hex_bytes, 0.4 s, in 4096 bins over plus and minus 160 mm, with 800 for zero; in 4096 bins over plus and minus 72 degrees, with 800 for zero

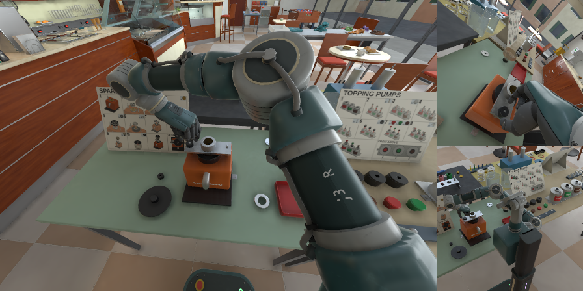R -102 336 359, 1 100 0, 100 -1 -7, 21, tips 15 22 125, 15 72 125, 6 43 74, -10 40 66, -21 38 59. Base. Head 6 46. Camera 556, 0 72 69, 100 0 0

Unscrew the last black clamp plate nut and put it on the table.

803804866800800800C70800800800800800800800800800800800800800800800800800800800800
